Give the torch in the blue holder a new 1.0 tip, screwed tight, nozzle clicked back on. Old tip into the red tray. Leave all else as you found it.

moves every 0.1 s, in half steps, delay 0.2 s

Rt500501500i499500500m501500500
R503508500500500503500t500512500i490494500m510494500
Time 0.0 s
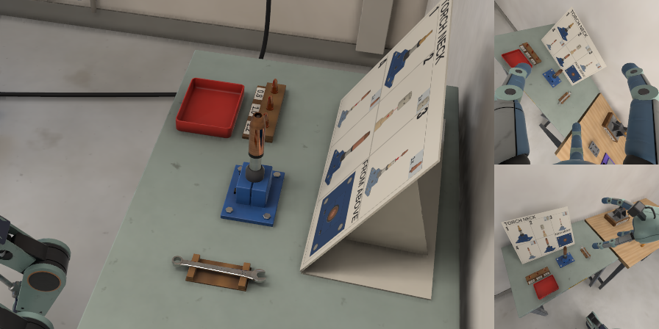C543 R462609465578562509525482405142t500418647i571541647m429541647e366582532

R508520501498502504500
R517540502497504510500t500511499i491495499m509495499
R525560506495506514500t500507499i491495499m509495499
R533578507493508518500t500506500i490495500m510495500
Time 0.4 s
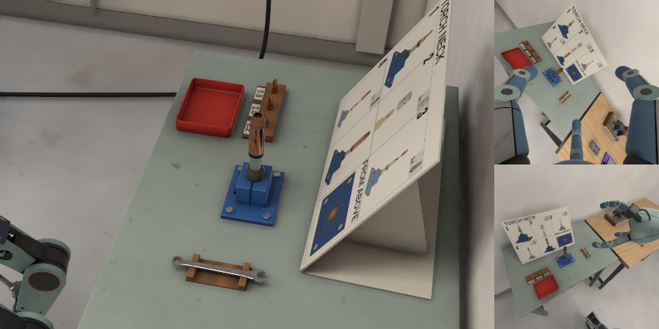C543 R463613465577564508524482405126t500429647i561535647m439535647e365581531

R536586508494510522500t500505500i490494500m510494500
R542590508495510524500t500506500i489494500m511494500
R547592509494510525500t500507500i490494500m510494500
R550588509494510525500t500508500i490494500m510494500
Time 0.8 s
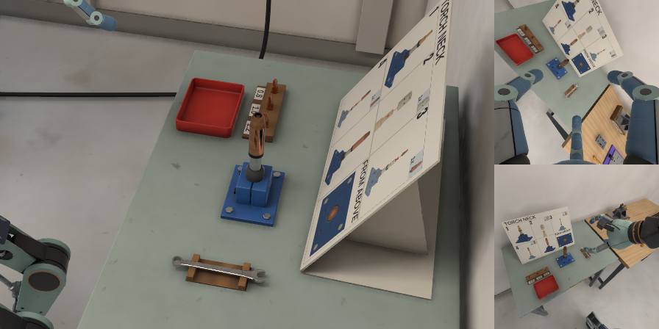C543 R470630467566575501521482404104t500437647i551530647m449530647e362580524

R554586511495510526500t500508500i490494500m510494500
R557582512496508528500t500508500i490494500m510494500
R563582512498508530500t500509500i496497500m504497500
R567578512500510530500t500510500i496497500m504497500
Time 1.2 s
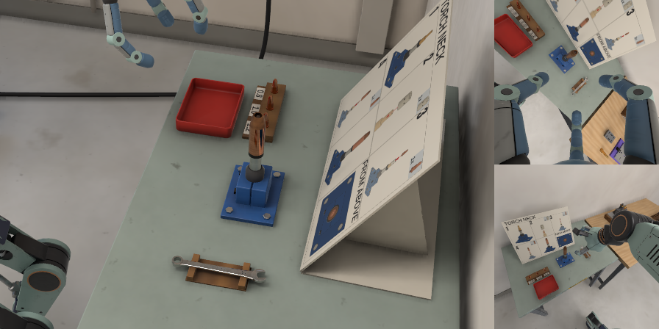C543 R480650469550586493518482403080t500446646i539523647m461523647e370578512

R571572514504510532500t500512500
R571562514507508532500t500503500i494497499m506497499
R570552512509506531500t500512497i481489494m519489494
R564542511510504530500t500505499i495497499m505497499
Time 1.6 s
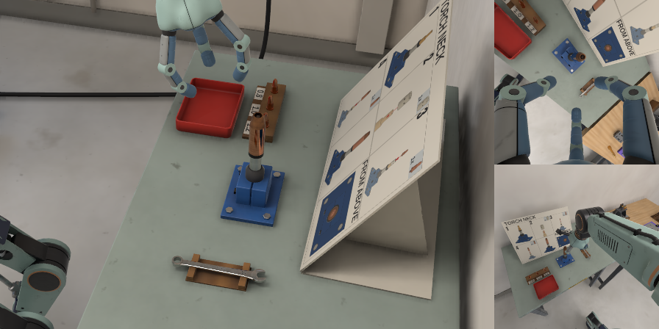C543 R495666472527596492516487402064t500458647i534519647m466519647e394582502

R559532510509504528500t500515497i487493496m513493496
R545522506507502522500t500498502i510506503m490506503
R531514504505502514500
R515508503505502506500
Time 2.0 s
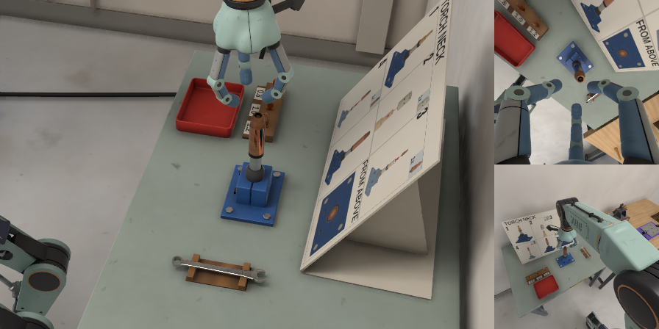C543 R507674474505600498514497401038t500469645i522513644m478513644e419594496

hold
R500500500
Rt500499500
Rt500502500i499500500m501500500
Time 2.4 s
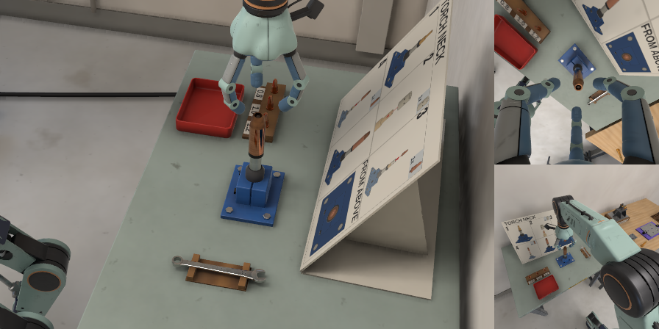C543 R510676474500600500513500401058t500463647i532519647m468519647e426600494

R500506497t500506500i496498500m504498500
R499516496
R498532494t500506500i496497500m504497500
R498550494t500504500i496497500m504497500
R499558496i496498500m504498500
